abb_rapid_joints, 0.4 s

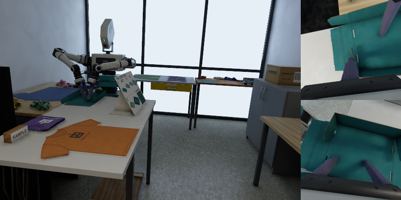R joints 111 38 -124 107 -64 50 -44, 425 -95 18, -4 34 -94, 99 13 0, 109. L joints 96 9 -103 55 -75 68 -45, 621 13 44, 15 -23 -96, -99 -3 -15, 0. Torso joints 332. Base. Camera 2278 708 480, -96 -11 -24, -12 99 4
T_ROB_R: MoveAbsJ [111.2,37.9,-123.8,107.4,-64.1,50.5,-43.5], vmax, fine, tool0;
T_ROB_R: g_MoveTo 109.3;
T_ROB_L: MoveAbsJ [95.7,9.0,-102.9,55.3,-74.8,67.9,-45.1], vmax, fine, tool0;
T_ROB_L: g_MoveTo 0.0;
Set_torso [332.1];
Set_base [0.0,0.0,0.0];

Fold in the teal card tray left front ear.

T_ROB_R: MoveAbsJ [110.6,37.8,-124.5,107.6,-65.1,49.5,-43.2], vmax, fine, tool0;
T_ROB_R: g_MoveTo 110.0;
T_ROB_L: MoveAbsJ [96.4,12.0,-102.5,62.9,-73.8,68.9,-40.5], vmax, fine, tool0;
Set_base [-0.1,0.0,0.0];
